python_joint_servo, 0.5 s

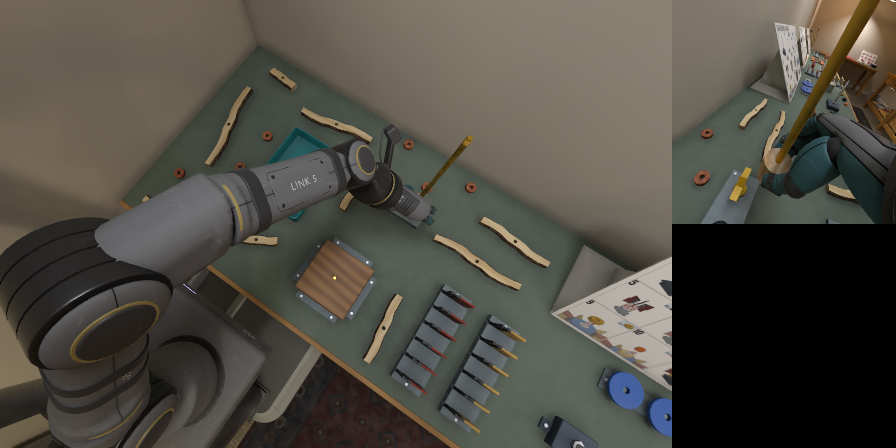R joints -6 34 -17 96 -48 39 134, 566 -160 164, 42 -6 -91, -13 -99 0, 26, tips 13 18 105, 19 57 105, 3 57 105. Torso joints 572. Base. Camera 333 -130 729, 19 13 -97, 56 -83 0
arm.servo_j([-0.099, 0.593, -0.295, 1.674, -0.833, 0.672, 2.344])
arm.gripper.move(0.026)
arm.move_thumb(0.013, 0.018, 0.105)
arm.move_index(0.019, 0.057, 0.105)
arm.move_middle(0.003, 0.057, 0.105)
torso.move(0.572)
base.move(0.000, 0.000, 0.000)

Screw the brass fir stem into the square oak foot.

arm.servo_j([0.037, 0.448, -0.326, 1.890, -0.983, 0.280, 2.108])
arm.gripper.move(0.011)
arm.move_thumb(0.015, 0.038, 0.099)
arm.move_index(0.018, 0.043, 0.101)
arm.move_middle(0.003, 0.051, 0.103)
base.move(0.000, 0.000, -0.001)
